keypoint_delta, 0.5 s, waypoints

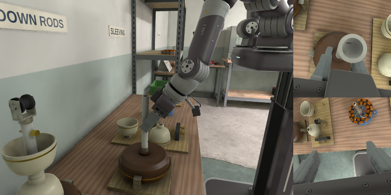R 296 91 1086, -48 84 -26, 15 37 92, 94. L 6 255 544, -56 81 17, 29 0 96, 39. Base. Camera 431, 0 29 96, 100 -1 0

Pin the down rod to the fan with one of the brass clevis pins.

R501500500499500500499500500 L558501495500501499500501499 B500500500
